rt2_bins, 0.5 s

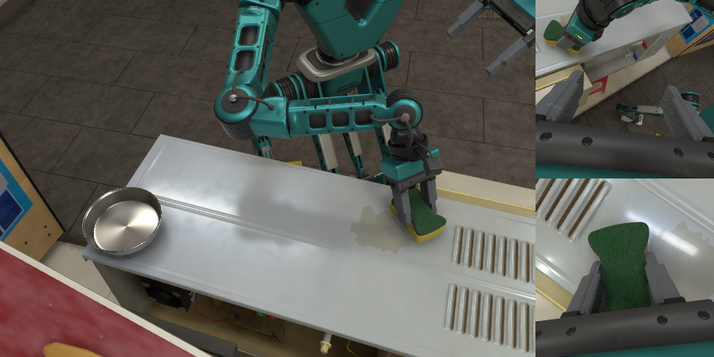R 552 -164 803, 47 -1 -88, -1 -100 0, 47. L 409 18 1019, -6 -77 -64, -98 -10 20, 94. Camera 919 -627 1565, -58 25 -77, 44 90 -4

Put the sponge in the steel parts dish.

0 128 64 128 128 128 128 132 128 128 128 128 128 128 0
